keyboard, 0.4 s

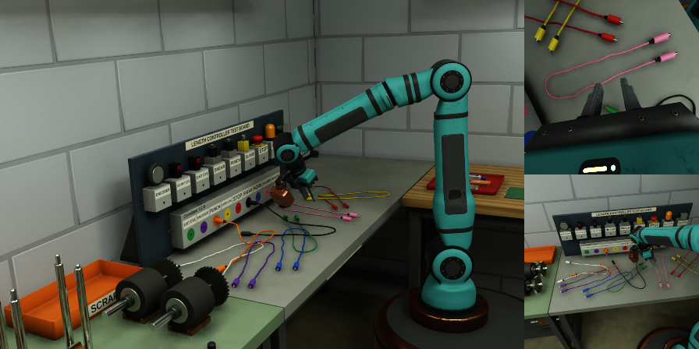R 140 592 1975, 36 87 35, 69 1 -72, 32. Camera 668, -1 25 97, 100 5 0

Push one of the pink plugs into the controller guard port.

> d59 f8 s5 e34
